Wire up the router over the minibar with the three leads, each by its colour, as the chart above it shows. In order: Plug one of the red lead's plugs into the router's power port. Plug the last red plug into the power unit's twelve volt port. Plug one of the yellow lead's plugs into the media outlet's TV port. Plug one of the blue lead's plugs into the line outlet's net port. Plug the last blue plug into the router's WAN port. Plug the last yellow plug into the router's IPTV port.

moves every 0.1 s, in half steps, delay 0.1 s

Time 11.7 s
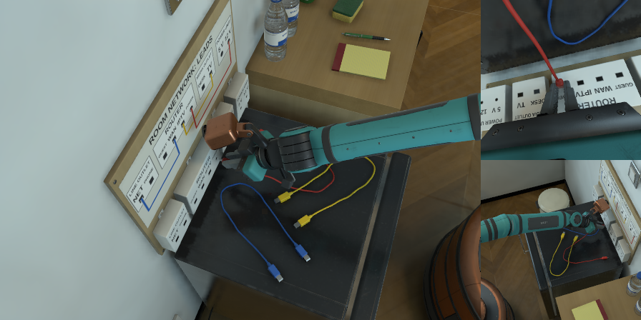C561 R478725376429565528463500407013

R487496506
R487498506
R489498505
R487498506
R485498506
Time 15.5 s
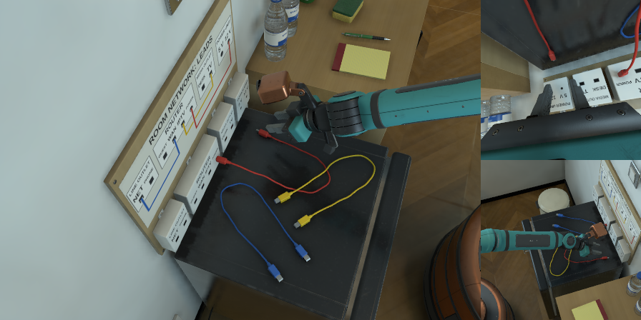C561 R508726403434564539449500414035

R502528510
hold
hold
R502500499
hold
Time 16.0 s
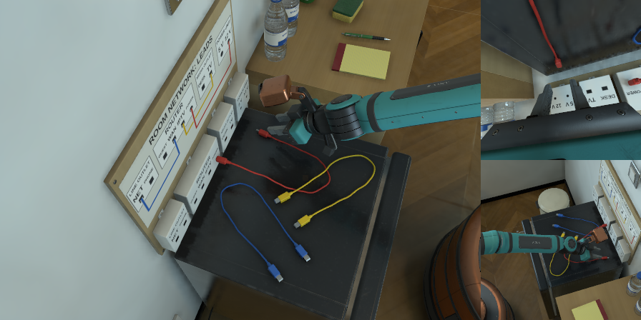C561 R508730405434564540448500414035

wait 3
R487514506
R476534514
R463560521
R458576524
R467572518
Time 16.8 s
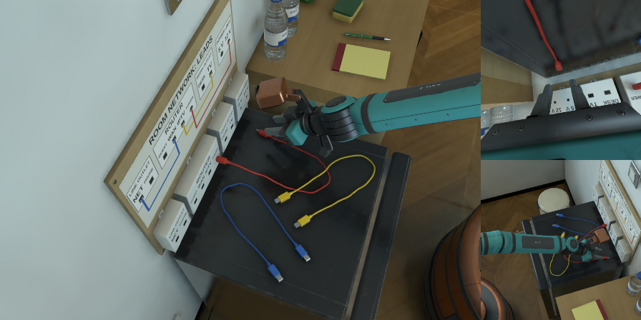C561 R505736407434564540448500414035

R478558513
R489536505
hold
hold
hold
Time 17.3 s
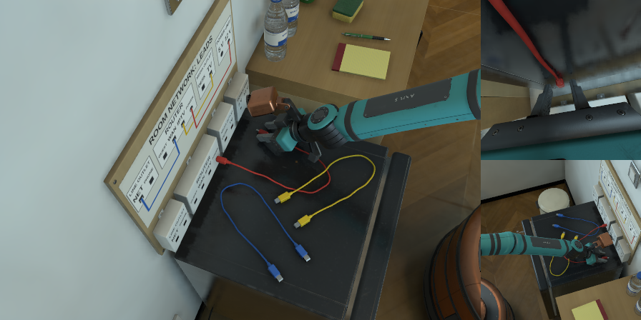C561 R501745409434564540448500414035

hold
hold
R502498499500500500465
hold
hold
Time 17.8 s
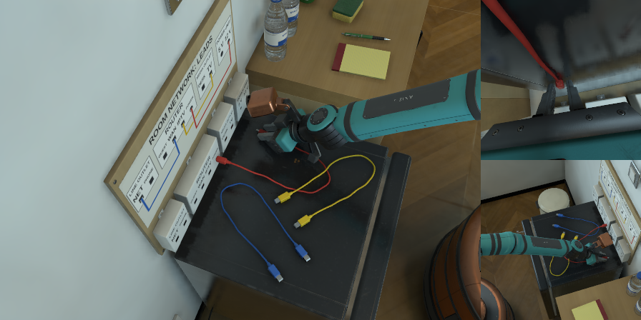C561 R501745409434564540448500414014

hold
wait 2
R514482495499500498500
R526462489498500497500
R546434482498498497500
R560414478499496498500
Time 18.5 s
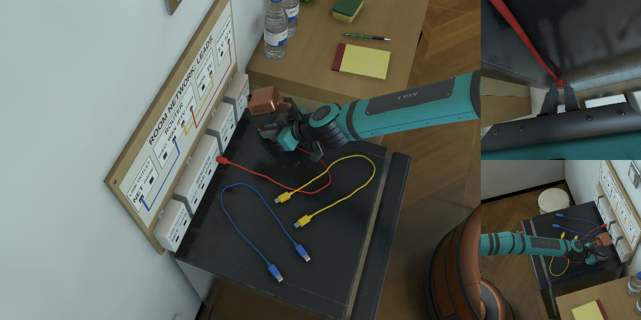C561 R503743408435565539448500414013

R569398476500492500500
R567392480502488503500
R542400507505486504500
R508414539507488503500
R468448569507488500500
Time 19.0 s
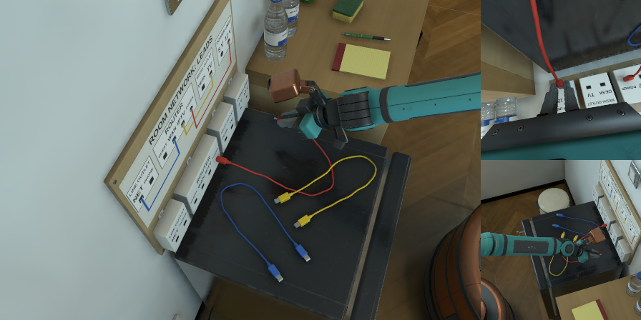C561 R513725406432564536453500412013

R439478587506490498500
R426506583502490499500
R428522575499490498500
R442526550496490501500
R461524532494490502500
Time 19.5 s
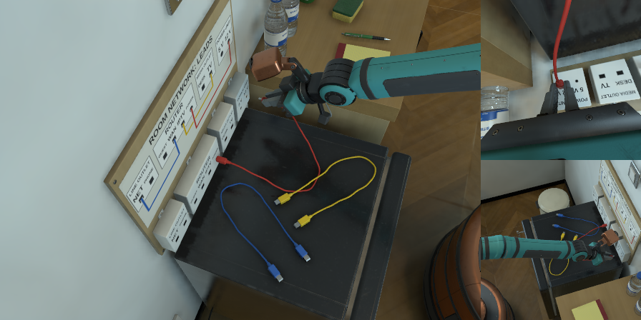C561 R502723420431565533459502409013

R479516515
hold
hold
hold
hold
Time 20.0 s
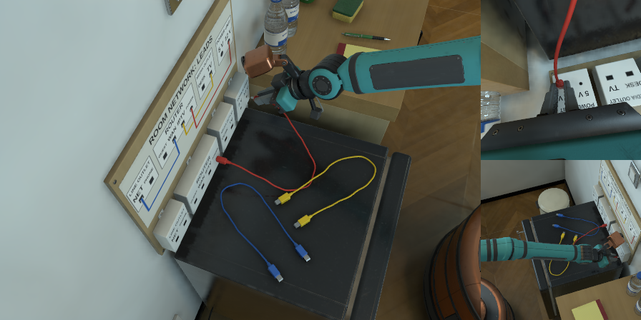C561 R498726423429565528463500407013

hold
R500496497501500502500
R497498500
R491498501
R488498504
R486498505
R486498505
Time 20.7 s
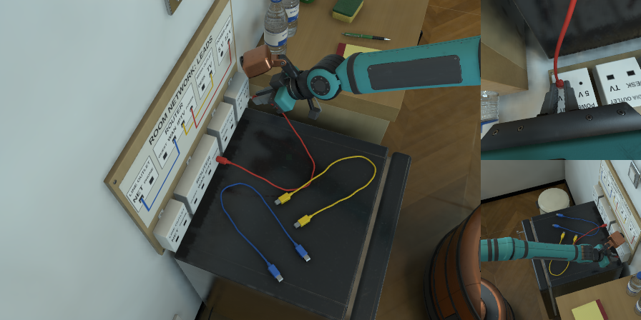C561 R497726423429564529463500407013

R486496505
R486496505
R486496505
R486496505
R485496506
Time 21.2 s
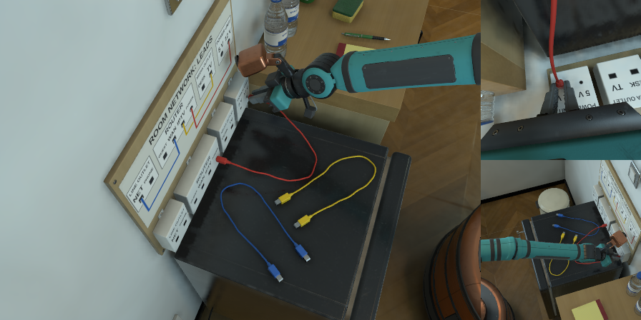C561 R495726424429565528463500407013

R483496507
R483496507
R485496506
hold
hold
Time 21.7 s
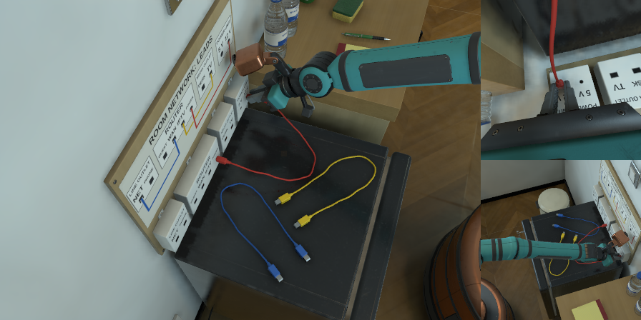C561 R493726425430565528463500407013

hold
R496496501
R503498498
R506498498
hold
hold
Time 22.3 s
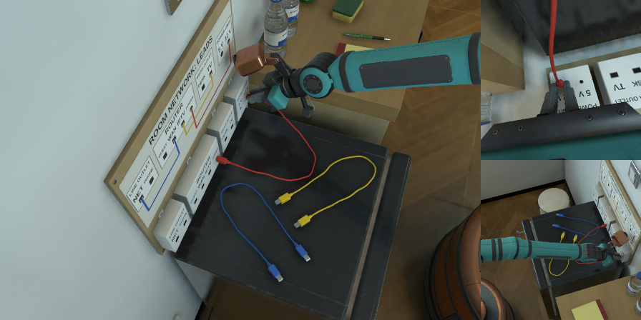C561 R493726425429564529463500407013

hold
hold
R503496498500500500519
hold
R503496498
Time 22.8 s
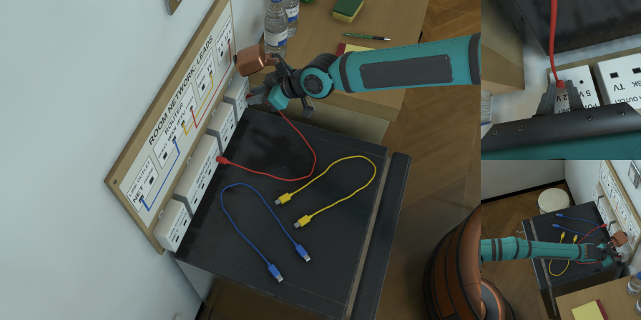C561 R494726425429564529463500407032

hold
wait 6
R515480490
R530466479500498500503
R547452452500492500500
R560452429500482500500
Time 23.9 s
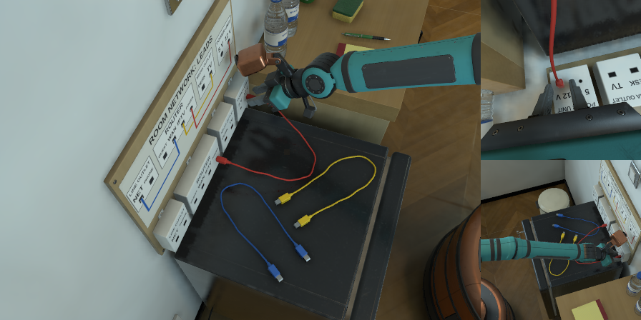C561 R495724424429564529463500407033

R556462417500472500500
R550476414500464500500
R541486415500458500500
R537492410500454500500
R537496406500450500500
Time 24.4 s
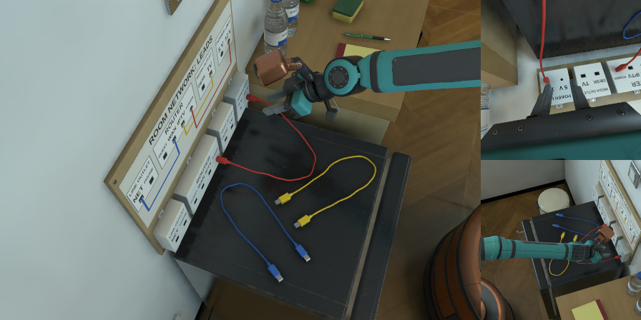C561 R505718410425564517478500402035

R538496400500446500500
R538498400500446500500
R538500400498444501500
R538500400498446501500
R539500399500444500500
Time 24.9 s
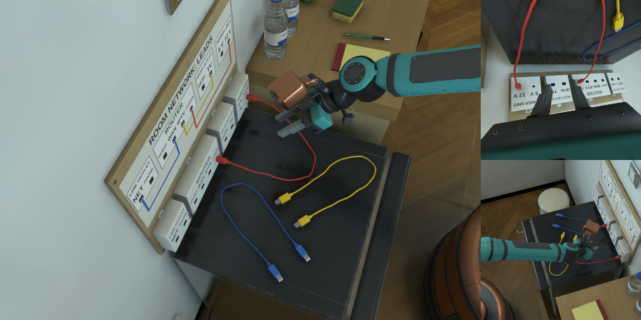C561 R511718392424564492511501401035

R538504398499446498500
R539510395499446498500
R535528397499452498500
R529548402499464498500
R519562419
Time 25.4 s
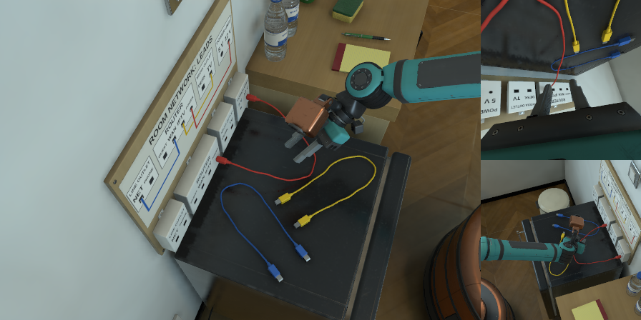C561 R518720373431564467544501410035

R508560445
R503548469
hold
hold
hold
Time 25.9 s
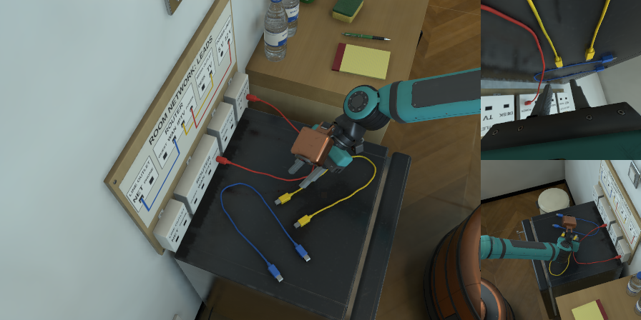C561 R520730363435565460552500415035

hold
hold
R495518493500500500465
R489538488
R489558488
R490562490
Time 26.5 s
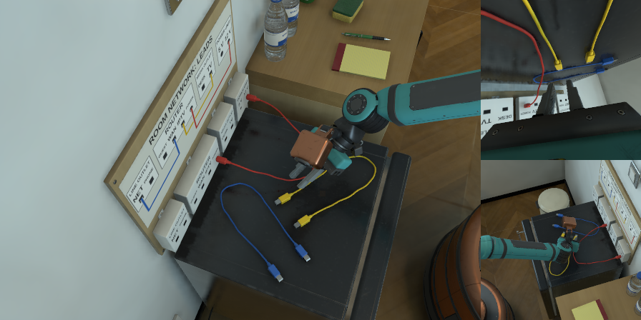C561 R519732362435565460552500415012

R488548489
R480528485
R472512481
R469504480
R477500484
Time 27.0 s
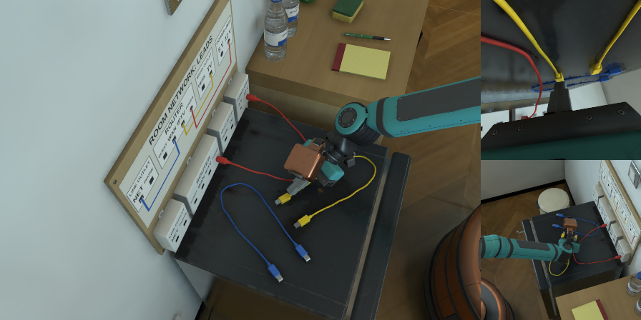C561 R515741359435565460552500415000

R486498490498502501534
hold
hold
hold
R502500499
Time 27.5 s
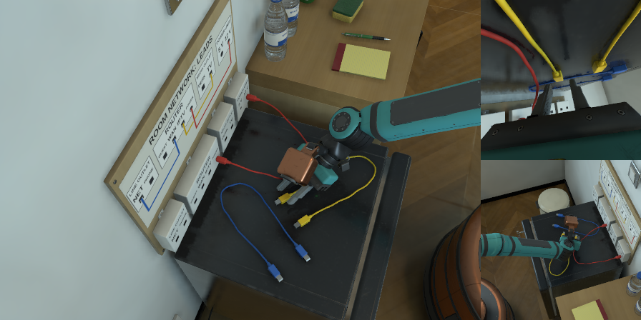C561 R513741358434564460551500414034

R502508499
R503518500
R503524500
R501524502
R500516500
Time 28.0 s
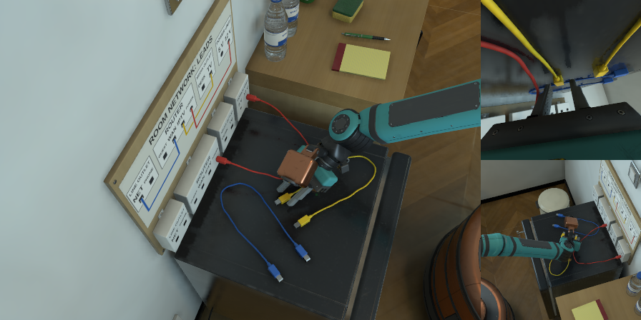C561 R513744358434564460551500414034

hold
hold
hold
hold
R502498499501500502466
hold
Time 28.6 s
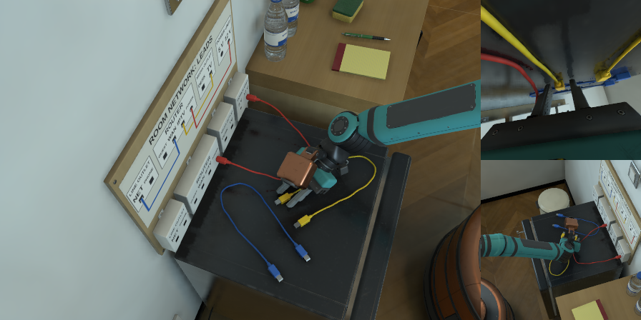C561 R513746358434564460551500414034

hold
hold
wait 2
R502474499
R502448499500500497500
R502416499502508496500
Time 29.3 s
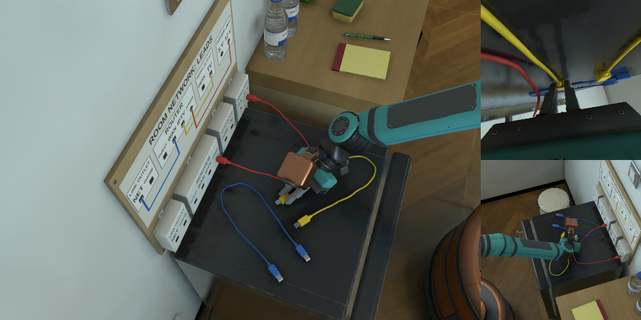C561 R513745358434564461551500414015

R501396502504518492500
R497392510506530488500
R492398520507538485500
R482412537507546485500
R473430553505548487500
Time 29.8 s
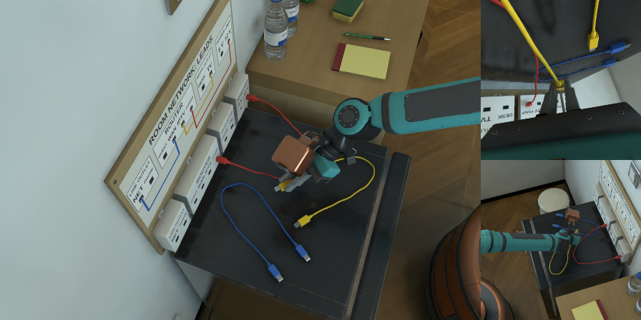C561 R512726360434570474536499407015

R467448567505552489500
R462468578503552493500
R459482585502552499500
R458492586501552504500
R459496587501552509500
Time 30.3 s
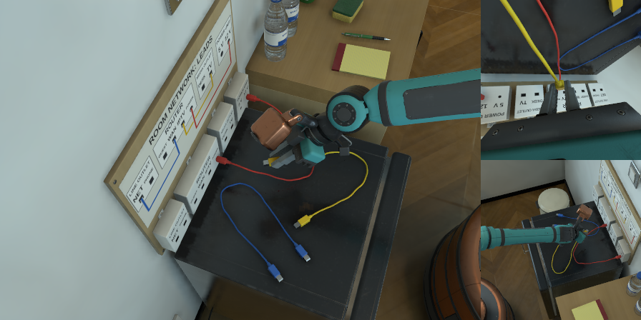C561 R505720372433574495507500400015

R459500585502552513500
R462502578503548515500
R463504570504542517500
R464508564504536517500
R458516566503530515500
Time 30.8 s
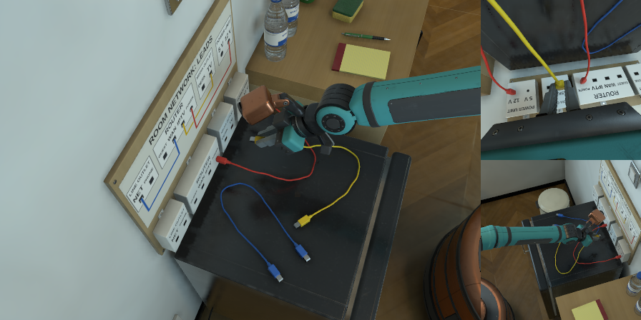C561 R498720388429569518476500403015

R453524565504526512500
R455528554
R465526537
R479518519
hold
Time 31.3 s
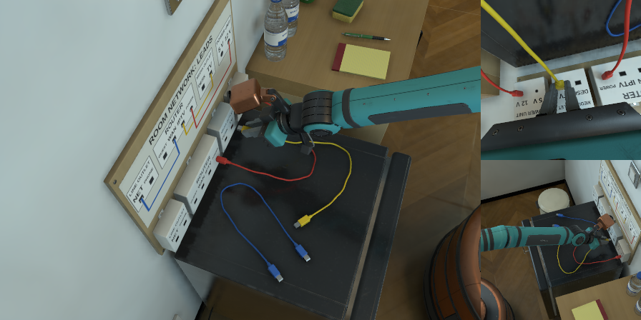C561 R490725398428564528463500407015

hold
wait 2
R500498500
R498498501
R495500503
R493500505
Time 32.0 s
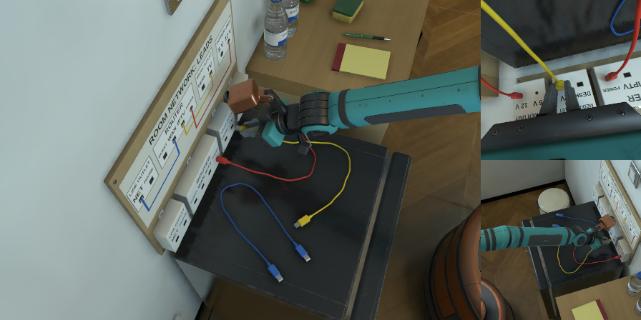C561 R489726399428564528463500407015

R491500504499500498500
R491500504
R491500504
R489500505
R489498505
